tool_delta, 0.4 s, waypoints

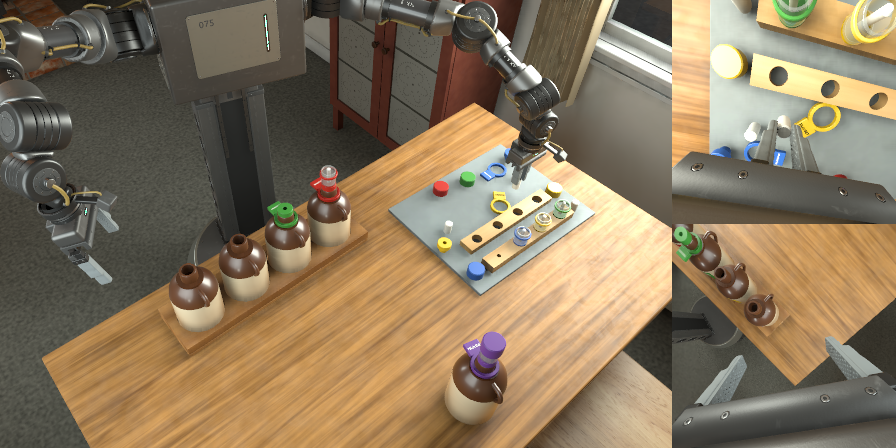R -418 845 657, 25 97 4, 14 0 -99, 110. L 514 1156 1161, 0 100 1, -80 1 -60, 19. Base. Camera 1234, 0 76 65, 100 0 0

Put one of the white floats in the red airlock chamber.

R500499500500500500500 L458611412500500500494
